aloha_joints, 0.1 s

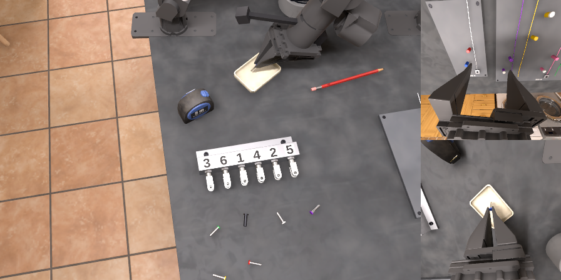R joints 68 18 109 71 101 -31, 196 -110 45, 7 -34 -94, -98 -18 -1, 7. L joints 1 22 80 76 90 -3, 393 295 112, 3 0 -100, 8 100 0, 75. Camera 638 -209 728, -36 -1 -93, 0 100 -1
[0.023, 0.382, 1.398, 1.334, 1.572, -0.054, 1.00, 1.185, 0.306, 1.898, 1.234, 1.762, -0.534, 0.09]

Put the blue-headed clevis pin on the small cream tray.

[0.023, 0.382, 1.398, 1.334, 1.572, -0.054, 1.00, 1.182, 0.319, 1.918, 1.206, 1.762, -0.539, 0.00]
